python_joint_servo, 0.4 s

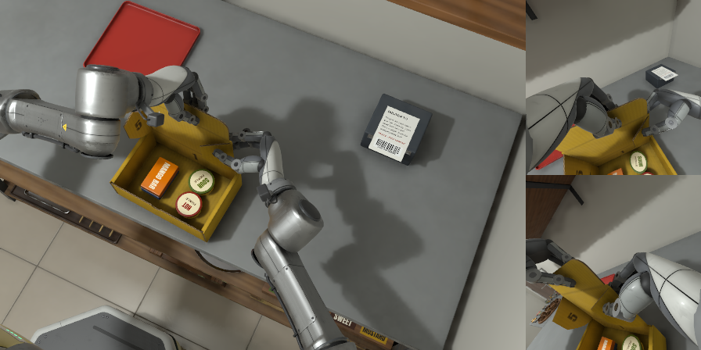R joints 33 72 -58 114 28 3 119, 613 -191 188, 1 95 -30, 100 -1 -1, 12, tips 14 24 134, 25 52 135, 6 52 135, -11 52 132. L joints 65 15 -49 109 35 -97 83, 614 -134 257, -3 -31 -95, -100 10 0, 0, tips 17 -43 133, 25 -55 134, 6 -55 135, -11 -55 130. Torso joints 748. Base. Camera 202 -469 1253, 33 16 -93, 42 -91 -1
right.servo_j([0.582, 1.263, -1.005, 1.993, 0.480, 0.056, 2.076])
right.gripper.move(0.012)
right.move_thumb(0.014, 0.024, 0.134)
right.move_index(0.025, 0.052, 0.135)
right.move_middle(0.006, 0.052, 0.135)
right.move_ring(-0.011, 0.052, 0.132)
left.servo_j([1.142, 0.258, -0.849, 1.896, 0.610, -1.690, 1.441])
left.gripper.move(0.000)
left.move_thumb(0.017, -0.043, 0.133)
left.move_index(0.025, -0.055, 0.134)
left.move_middle(0.006, -0.055, 0.135)
left.move_ring(-0.011, -0.055, 0.130)
torso.move(0.748)
base.move(0.000, 0.000, 0.000)

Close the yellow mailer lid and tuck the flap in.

right.servo_j([0.584, 1.264, -1.007, 1.992, 0.481, 0.057, 2.077])
right.gripper.move(0.000)
right.move_thumb(0.016, 0.039, 0.131)
right.move_index(0.023, 0.044, 0.131)
right.move_middle(0.006, 0.047, 0.133)
right.move_ring(-0.011, 0.049, 0.130)
left.servo_j([1.137, 0.256, -0.858, 1.891, 0.606, -1.690, 1.443])
left.move_thumb(0.020, -0.081, 0.112)
left.move_index(0.021, -0.036, 0.124)
left.move_middle(0.005, -0.043, 0.128)
left.move_ring(-0.011, -0.048, 0.127)
